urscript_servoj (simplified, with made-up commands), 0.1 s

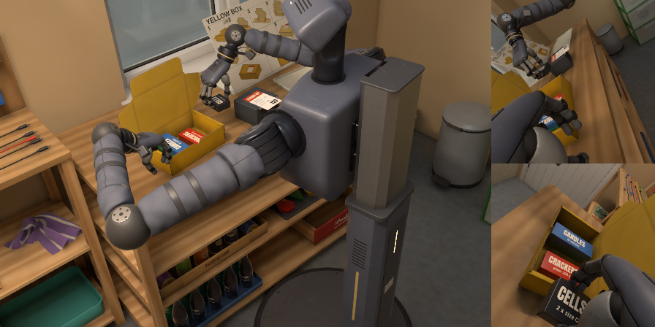R joints 62 36 -51 86 88 -80 -38, 570 -130 121, 0 0 -100, 20 98 0, 47, tips 15 14 124, 24 77 125, 6 77 125, -10 42 56, -22 41 51. L joints 55 71 -54 109 118 -68 -57, 443 242 142, 2 -16 -99, -9 98 -16, 30, tips 14 -24 125, 24 -69 125, 7 -69 126, -10 -40 66, -21 -40 60. Torso joints 601. Base. Camera -571 940 1064, 55 -57 -62, -75 -66 -6
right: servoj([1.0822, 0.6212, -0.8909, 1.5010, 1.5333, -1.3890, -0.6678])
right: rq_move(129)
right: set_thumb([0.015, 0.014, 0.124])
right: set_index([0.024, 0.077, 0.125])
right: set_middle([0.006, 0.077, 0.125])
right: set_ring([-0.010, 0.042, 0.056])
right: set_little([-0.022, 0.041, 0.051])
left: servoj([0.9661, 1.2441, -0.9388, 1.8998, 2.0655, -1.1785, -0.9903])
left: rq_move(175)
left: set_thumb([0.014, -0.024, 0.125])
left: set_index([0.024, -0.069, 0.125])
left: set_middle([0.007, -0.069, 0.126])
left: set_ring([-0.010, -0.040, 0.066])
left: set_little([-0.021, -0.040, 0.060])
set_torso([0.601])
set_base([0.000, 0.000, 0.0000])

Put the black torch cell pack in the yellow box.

right: servoj([1.1132, 0.4875, -0.9246, 1.4136, 1.5075, -1.3863, -0.6981])
right: rq_move(168)
right: set_thumb([0.016, 0.029, 0.123])
right: set_index([0.023, 0.069, 0.124])
right: set_middle([0.006, 0.069, 0.123])
right: set_ring([-0.011, 0.043, 0.056])
right: set_little([-0.021, 0.041, 0.051])
left: servoj([0.9656, 1.2449, -0.9384, 1.9004, 2.0666, -1.1779, -0.9908])
left: set_thumb([0.015, -0.024, 0.125])
left: set_little([-0.022, -0.040, 0.059])
set_base([0.000, 0.000, 0.0002])
